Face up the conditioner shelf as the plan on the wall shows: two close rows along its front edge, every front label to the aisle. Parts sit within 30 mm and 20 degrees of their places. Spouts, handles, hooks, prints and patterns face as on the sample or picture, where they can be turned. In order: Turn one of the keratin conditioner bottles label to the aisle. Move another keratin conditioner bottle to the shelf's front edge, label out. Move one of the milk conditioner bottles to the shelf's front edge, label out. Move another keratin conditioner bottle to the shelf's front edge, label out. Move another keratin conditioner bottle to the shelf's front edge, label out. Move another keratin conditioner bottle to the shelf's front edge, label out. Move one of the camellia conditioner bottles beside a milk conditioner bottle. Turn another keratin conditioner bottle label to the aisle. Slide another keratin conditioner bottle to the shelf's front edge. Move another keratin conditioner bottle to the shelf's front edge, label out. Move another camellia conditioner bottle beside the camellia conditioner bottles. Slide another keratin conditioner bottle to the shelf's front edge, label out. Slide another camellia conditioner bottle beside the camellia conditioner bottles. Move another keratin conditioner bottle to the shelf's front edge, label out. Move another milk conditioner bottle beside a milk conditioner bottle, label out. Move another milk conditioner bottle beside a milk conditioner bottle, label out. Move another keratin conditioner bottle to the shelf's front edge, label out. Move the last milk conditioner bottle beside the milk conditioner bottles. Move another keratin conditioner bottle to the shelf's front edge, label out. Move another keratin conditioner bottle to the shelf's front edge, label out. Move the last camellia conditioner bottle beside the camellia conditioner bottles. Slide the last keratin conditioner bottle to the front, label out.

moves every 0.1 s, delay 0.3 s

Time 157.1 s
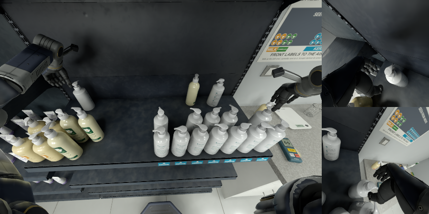C546 R629593342500600500557500582049t515515624i521579625m504579625r488578621l472580609e627581252 L380593383501600499587499450049t515485624i521421626m504421625r487421622l473419609e398550290

hold
hold
hold
L500500499
hold
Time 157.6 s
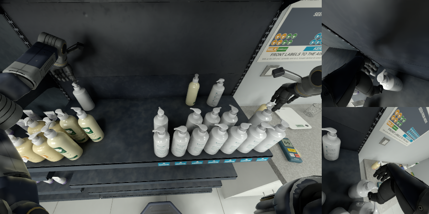C546 R629593341500600500557500582049t515515624i521579625m504579625r488578621l472580609e627581252 L382593389500600500580500439049t515485624i521421626m504421625r487421622l473419609e402551294

hold
R500500499
hold
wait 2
L500504498
L500509499501500499500
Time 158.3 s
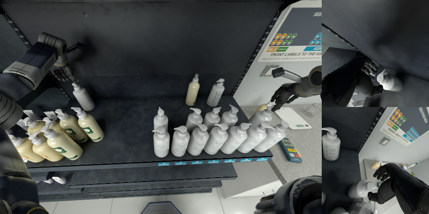C546 R629594342500600500557500582049t515515624i521579625m504579625r488578621l472580609e627581252 L382593390500600500580500439049t515485624i521421626m504421625r487421622l473419609e402551294

L499516499
L499521498
L500521498
L500517499t500496500i500505500m500505500r500504500l500505500
L500512499t500488500i500512500m500512500r500512500l500513500
